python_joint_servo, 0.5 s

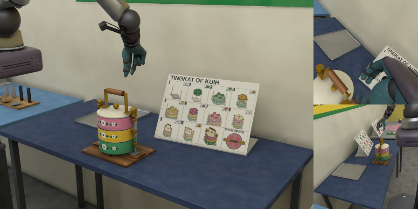R joints 80 43 25 100 30 47 -102, 368 -301 344, -6 16 -99, 92 38 1, 31, tips 15 24 125, 23 70 126, 6 70 126, -10 40 66, -21 39 60. Torso joints 915. Base. Camera -695 -1260 659, 75 58 -30, 61 -79 -1
arm.servo_j([1.389, 0.755, 0.439, 1.753, 0.521, 0.820, -1.773])
arm.gripper.move(0.031)
arm.move_thumb(0.015, 0.024, 0.125)
arm.move_index(0.023, 0.070, 0.126)
arm.move_middle(0.006, 0.070, 0.126)
arm.move_ring(-0.010, 0.040, 0.066)
arm.move_little(-0.021, 0.039, 0.060)
torso.move(0.915)
base.move(0.000, 0.000, 0.000)

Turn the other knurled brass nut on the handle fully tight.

arm.servo_j([1.288, 1.070, 0.397, 1.399, 0.212, 1.116, -2.021])
arm.move_ring(-0.010, 0.040, 0.067)
